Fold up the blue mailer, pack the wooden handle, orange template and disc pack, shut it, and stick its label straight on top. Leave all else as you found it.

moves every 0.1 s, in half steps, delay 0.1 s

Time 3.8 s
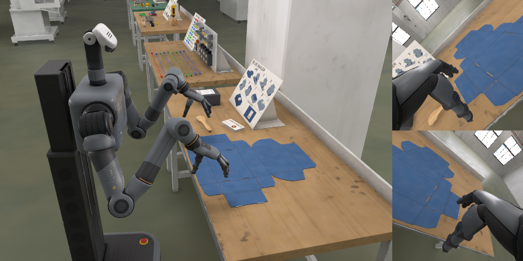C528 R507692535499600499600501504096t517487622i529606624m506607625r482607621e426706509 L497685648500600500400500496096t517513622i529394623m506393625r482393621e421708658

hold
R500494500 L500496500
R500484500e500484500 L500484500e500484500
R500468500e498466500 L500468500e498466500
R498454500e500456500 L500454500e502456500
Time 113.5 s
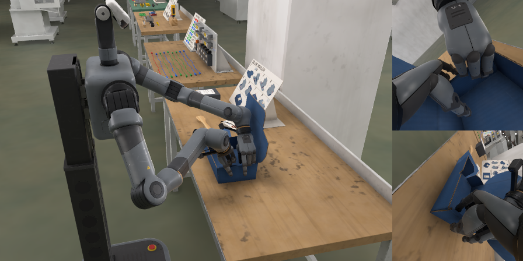C528 R529710561536593488504511599011t517527624i525565625m506544575r487540567e458671476 L546709570504600493483508598060t517506623i528402625m506457574r487460567e471653647

hold
L498526514
L498514514m500501504e504492506
L498512510
hold
Lm500502501
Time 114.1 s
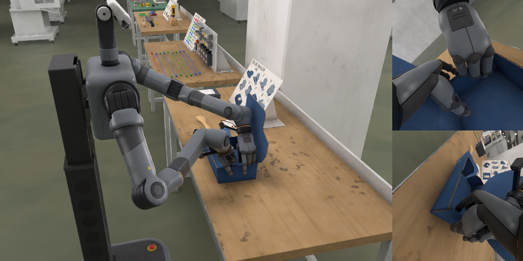C528 R530710562536593489504511599011t517527624i525565625m506544575r487540567e458671476 L546709570503600494483507598060t517506623i528402625m506457577r487460567e471652648

Lm500502500
Rt500499500i500501500 L500506508
Rt500493500i501507500 L506470512m500501498
Rt500488500i501512500 L510430516t500496500i500503500m500499498
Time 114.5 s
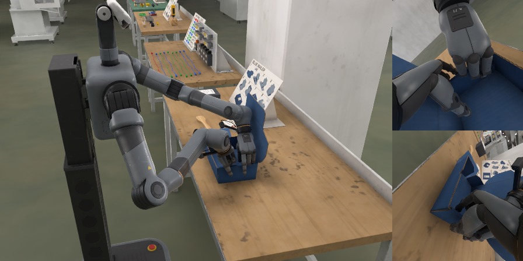C528 R530710562536593488504511599011t517527624i525565625m506544575r487540567e458671476 L546708572502600495483505598059t517506623i528402625m506458578r487460567e471652648

Ri501511500 L503412528502494502500t500493500i499505500m500498498
L493424546502488502500i499505500
L482442568502482502500t500498500i500502500
R500504500500502500500 L476458585504476502500t500493501i499507501m500500499r500500499
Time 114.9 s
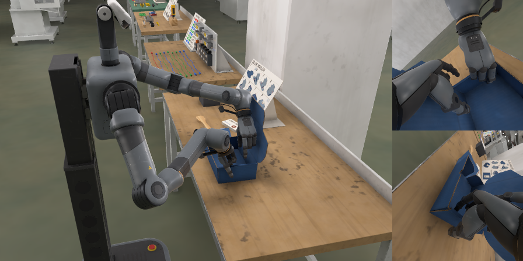C528 R530710562536593489504511599028t517516624i526577625m506544575r487540567e458671476 L546691579502600496476504597051t517499623i528407625m506457575r487460567e471647656

R502500500506514502500 L472466591504474502500t500499500i500502500r500500501
R502494500512526506500m500500501 L470466593504474504500t500497500i500502500r500500501
R502490498514532506500e468522519 L470474591502474506500t500497500i500502500r500500501
R502486498514534504500 L472484587496474508500i500504500m500500501
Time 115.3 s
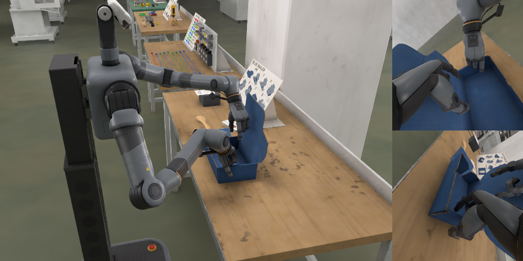C528 R530709562531594489516506599029t517515624i526577625m506544576r487540567e456673477 L540683600501600499458502591046t517496624i527410625m506457574r487460567e460645672

R502484500514534506500m500500499 L476494583490472512500r500500499e441490551
R504480500514532506500t500498500i500502500 L478502582484472516500i500501500
R508470502512530512500t500493500i501507500 L478508580482474516500t500489500i499510500m500500498r500500498
R512458504512528518500t500498500i500502500 L480512580482474516500t500501500i500501500m500499500r500499500
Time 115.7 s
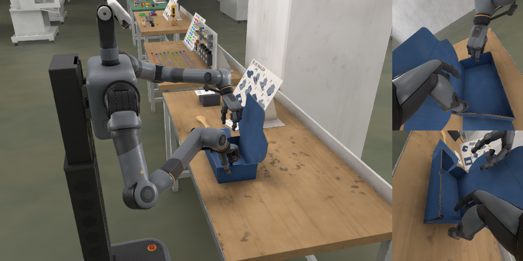C528 R530705562524597492540497591030t517514624i526578625m506544575r487540567e449677482 L534682618493599489439505579041t517493624i527414625m506457575r487460567e447643683

R516452514510524522500t500494500i500505500 L480512580482474516500t500492499i499509499m500500498r500500499
R519454528510522522500t500491500i501509500 L478512580480472516500t500505500i500496500m500500501r500500501
R525464553510514518500t500490500i501510500 L478512580480472516500
R526478573508504512500t500493499 L478510582482474518500t500505500
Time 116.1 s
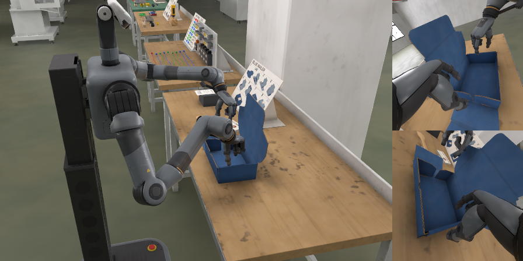C528 R534696567507600497556498583043t517506624i527587625m506544575r487540567e456679489 L529684634486595472424508564035t517489624i527419625m506456574r487460566e435643689

R524502575506500508500 L478510580482474516500
R521530560506500506500 L476512579482472516500
R511562536 L476512579482472516500
R504584516 L476510577480474516500e466488509
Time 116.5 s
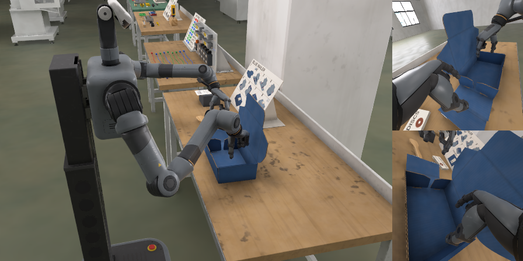C528 R539698581501600502557498582050t516501623i528591625m506544575r487540567e466679500 L524686652483588455411506546040t517492624i527415625m506456575r487460567e424642693

R500596502 L476510577480474516500
R500592500 L478512576482474516500
R500578498 L480524568484474516500
R500560498 L483538558484478514500
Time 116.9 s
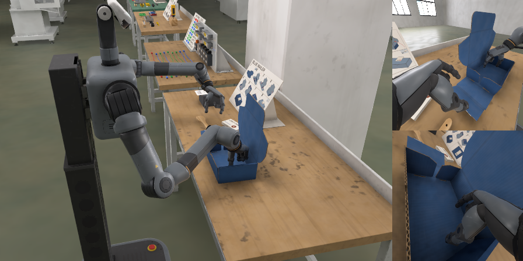C528 R539718582501600502557498582050t516501623i528591625m506544575r487540567e462681501 L519689668485578440404501526040t517492624i527415625m506456575r487460567e417640694

R500532498 L489562536490488508500
L498584516
R498528494t501503501 L506600500
Rt502503501 L506598494502500500500
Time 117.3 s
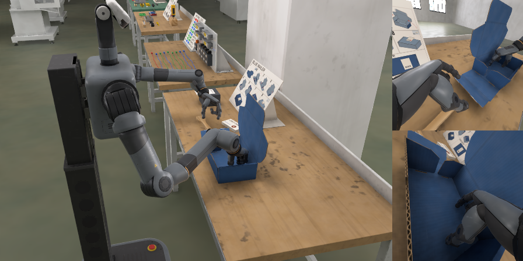C528 R539721583501600501557499582052t515499623i528591625m506544575r487540567e461681502 L516703675486573434402498519040t517493624i527415625m506456575r487460567e416646692

L504560494
Rt502504501 L502520498
Rt502505501
hold
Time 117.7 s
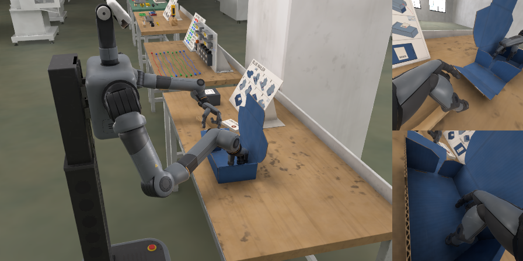C528 R539721583501600500557499582052t516499623i528592625m506544575r487540567e462682502 L516714674486574434402498519040t517493624i527415625m506456575r487460567e419652688

Rt503505501
hold
Rt503506502 L506502500
hold
Ri500499499
Rt503506501 L504500500
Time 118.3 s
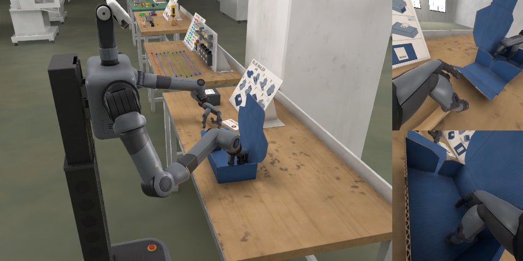C528 R539721583501600500557500582052t516500624i528592625m506544575r487540567e462682502 L517714674486574434402498519040t517493624i527415625m506456575r487460567e420652688

hold
Ri500501500
hold
Rt503506500 Le494530482
L504500500e493554464
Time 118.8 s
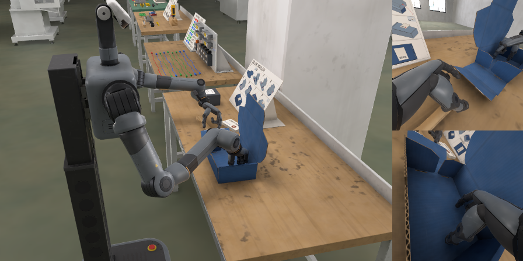C528 R539720583501600500557500582051t516500624i528592624m506544575r487540567e462681502 L517714674486574434402498519040t517493624i527415625m506456575r487460567e420652688

Le499560456
Rt504507501 Le505554454
L504502500500500500500e511552450
L506500502e517548446
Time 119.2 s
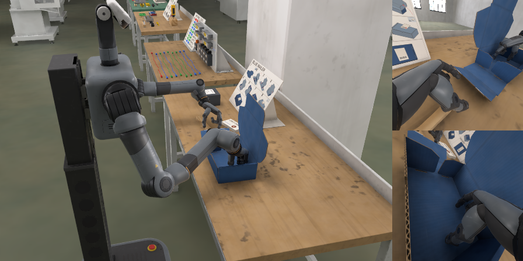C528 R539721583501600500557500582051t517500623i528592625m506544575r487540567e462682502 L517714674486574434402498518040t517493624i527415625m506456575r487460567e419664679

L504502502502500500500e523544443
L504502500e529538441
L504500500e533532445
Rt503508501 Le525518465
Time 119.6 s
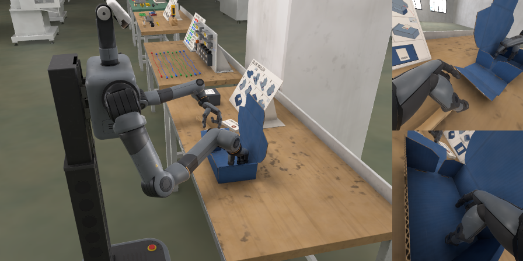C528 R539721583501600500557500582051t517500623i528592625m506544575r487540567e462681502 L517714674487574434402498518040t517493624i527415625m506456575r487460567e424674667

L504502500
hold
hold
hold
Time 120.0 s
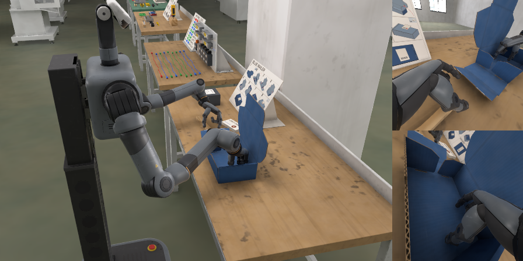C528 R539721583501600500557500582051t517500623i528592625m506544575r487540567e462682502 L517714674486574434402498519040t517493624i527415625m506456575r487460567e427676662

Rt503508501 L506520496506498498500
L506534492512498498500
L509530474508500502500
L511516460500500504500
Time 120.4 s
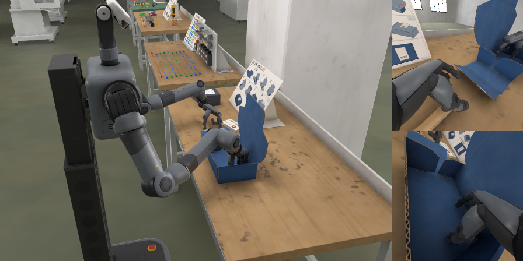C528 R539721583500600500557500582051t517500623i528592625m506544575r487540567e462682502 L517717673487577437402498518040t517493624i527415625m506456575r487460567e426677661

Rt503509501 L507504464494496494500
L503496474492490482500
L500492482491488476500
L502492482491490474500i500499499
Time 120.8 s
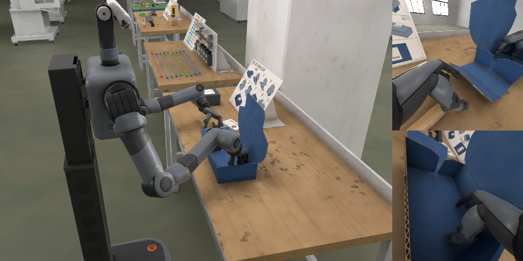C528 R539721583500600500557500582051t517501623i528592625m506544575r487540567e462682502 L518718666493576435401504514040t517493624i527415625m506456575r487460567e423680656

L502494482491490472500
L502494480493490472500
L503490476497490474500
L503486474503488474500e463514461
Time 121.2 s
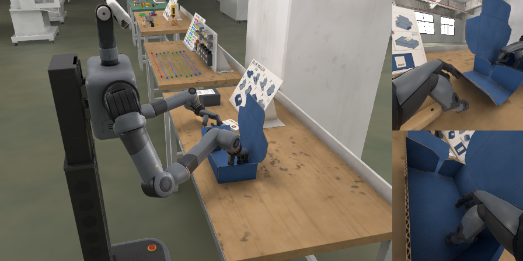C528 R539721583500600500557500582051t517501623i528592625m506544575r487540567e462682502 L519716662514571431403525506041t517493624i527415625m506456575r487460567e417684649

R498526496 L503484470505488474500e453510469
Rt503509501 L503484470505488474500e451506477
L503486470505488472500i500500501e453502477
L503488468505486472500e455500475
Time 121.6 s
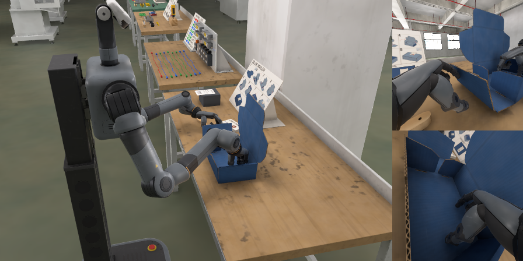C528 R539721583500600500557500582051t517501623i528592625m506544575r487540567e462682502 L520713656534569436410543498041t517493624i527415624m506456575r487460567e408686642

Rt503510501 L503490468506484478500e457500475
L503492466506484482500e458500479
L505494466506484484500e460498479
L505496466506482488500i500501500e462496481
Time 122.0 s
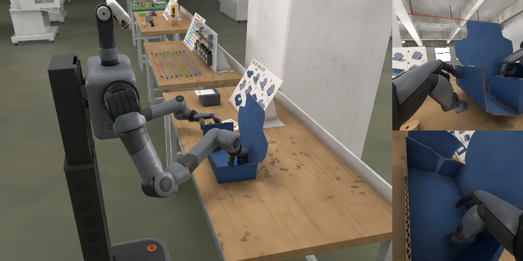C528 R539721583500600500557500582051t517501623i528592625m506544575r487540567e462682502 L520710650553564444420559491041t517493624i527414625m506456575r487460567e398686637

L507494464506480496500e462492485
Rt503510502 L507492462506480506500e466492485
L509490462506480510500i500502499e477496469
L509488464508482508500i500502500e489502454
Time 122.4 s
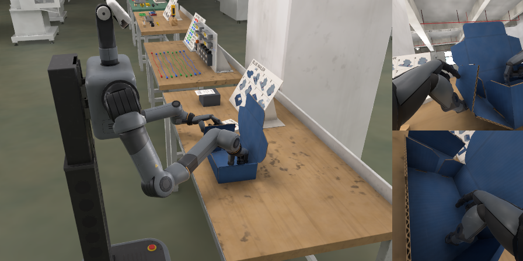C528 R539721583501600500557500582051t517501624i528592625m506544575r487540567e462681502 L521708643563564456424562482041t516493624i527414625m506456575r487460567e390685633

L511486466510492502500i500501500e492500484
L511486468514506496500t501502500i500499500e491496528
Rt503509500 L511488470514512494500t501503500i500498500e495494538
L511488470512512492500t500504500i500497500e499496530
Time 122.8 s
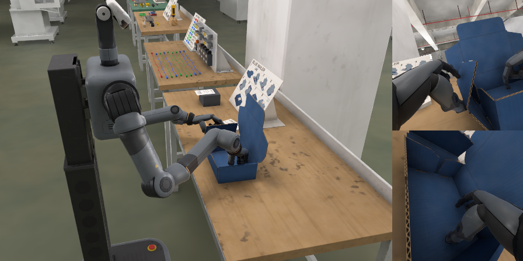C528 R539720582500600500557500582050t517502624i528592625m506544575r487540567e462682502 L522704636564568465424563483041t516493624i527414625m506456575r487460567e387684631

L509490472512516496500t500504500e505498534
L509494476514520502500t501504500i500497500
L508496480514522502500
L508498482512520502500
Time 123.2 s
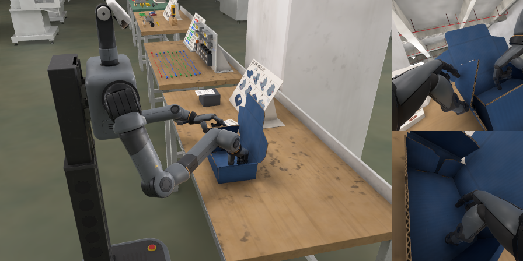C528 R539721582500600500557500582050t517501624i528592625m506544575r487540567e462682502 L523701630562570464425566498047t516497624i527410625m506456575r487460567e388684638

L506500488508514502500
Lt500497500i500503500
Rt503510501 Lt500492501i499508501m500500498r500500498
Lt500488500i499512500m500500497r500500497
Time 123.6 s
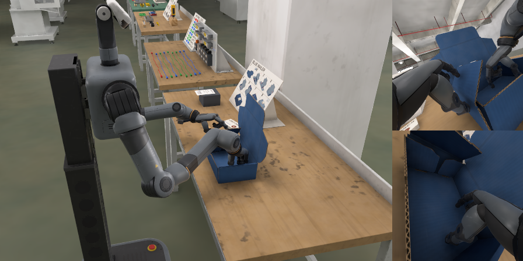C528 R539721582500600500557500582051t517501623i528592625m506544575r487540567e462682502 L524701628558573463425565510049t517498624i528409625m506456575r487460567e390683645

hold
Lt500497500i500503500m500500497r500500497
Lt500502500i500498500m500500497r500500497
L504504500t500504500i500496500m500500497
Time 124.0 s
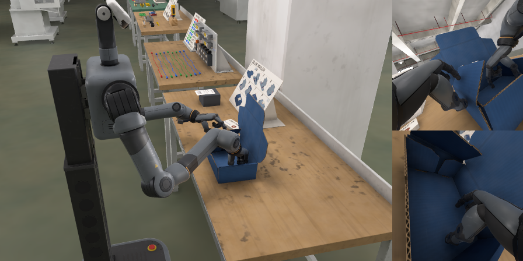C528 R539721582500600500557500582051t517501623i528592625m506544575r487540567e462682502 L524701628558573462425565510034t517488624i527419625m506456572r487460564e390683645

Lt500504500i500495500m500500497r500499498
Lt500504500m500500499r500499500
Li500497500m500500501r500500501
Lt500503500i500498500m500500503r500500502
L506502496504504500500
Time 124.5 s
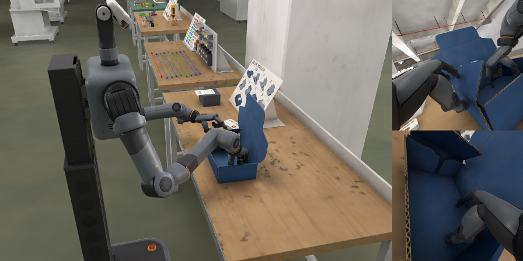C528 R539721582500600500557500582051t517501623i528592625m506544575r487540567e462682502 L524701628558573462425565510042t516494624i527414625m506456569r487459561e390683645

L506500488510514498500t500502500i500498500m500500503r500500503
L506500482514518502500m500500504r500501504
L506504484520518510500
L506508488524518515500
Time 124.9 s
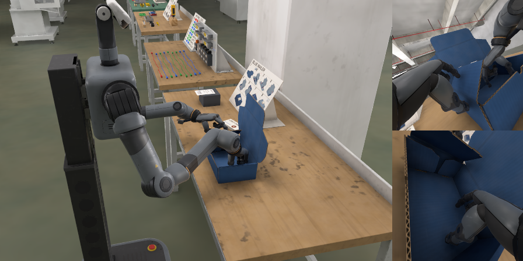C528 R539721583500600500557500582051t517501623i528592625m506544575r487540567e462682502 L524701626555575463426564520046t516496624i527411625m506457573r487459565e392682650

L506510488526520513500t501489500i499511500m500500499r500500499
L506510490524520511500t502475499i498525498m500500497r500500497
Rt502510501 L506508494520518508500t503462494i497538493
L506508492516516506500t503471495i498527494m500500497r500500497
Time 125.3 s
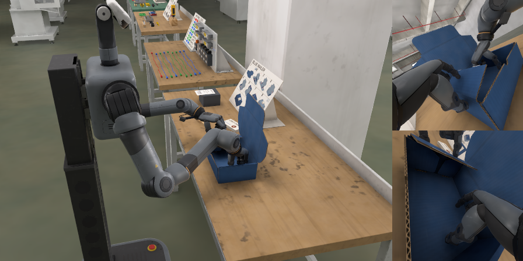C528 R539721582500600500557500582051t517501623i528592625m506544575r487540567e462682502 L524702624543585470425552541035t516489624i527419625m506456573r487460565e399681656

L506508488514514506500t504474494i499519494m500500497r500500497
L506506486514514506500t504482495i499508497m500500498r500500498
Rt504511501 L506508486518512506500t503496499i500495501m500500501r500500501
L504512486522514506500t503505500i501486503m500500504r500500504e524498507
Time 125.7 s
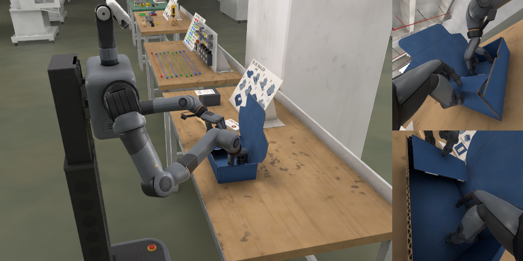C528 R539721583501600500556500583051t516501623i528592625m506544575r487540567e462682502 L524703624536590477428543555010t514475623i525441621m506456570r487460561e404678661

L502516486524516509500t503513501i502478504m500500505r500500505
Rt505511501 L502518486520516506500t503507501i501487503
L504514492516516504500t503507501i501489501
L502510496514516504500t503503500i501494500
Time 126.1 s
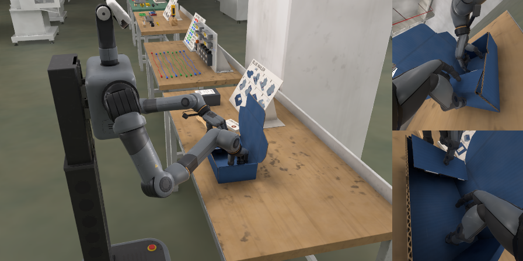C528 R539721582501600500557500582050t517501623i528592625m506544575r487540567e462682502 L524705622530595488434530569030t516486623i526422625m506456574r487460566e409677664

L502508496514516502500
L500510498516514502500t500495500i500501500
R498526498 L498512500520508500500t499489499i499509499m500500499r500500499
L496514500526508499500m500500498r500500498
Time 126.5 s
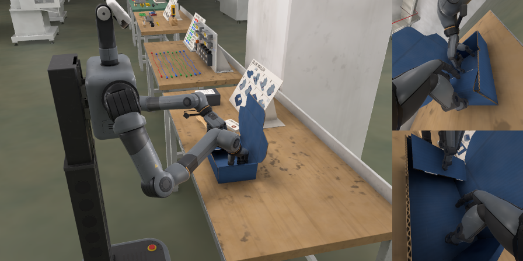C528 R539721582500600500557500582050t517501624i528592625m506544575r487540567e462682502 L523706621528596496442520579035t518488623i527416625m506456575r487460567e414675667

L496514498528514499500
L496514498524514501500t501495500m500500498r500500498
Rt503510501 L496512500518510502500t502495500i500504500
L494510502516510502500t502494500i500505500
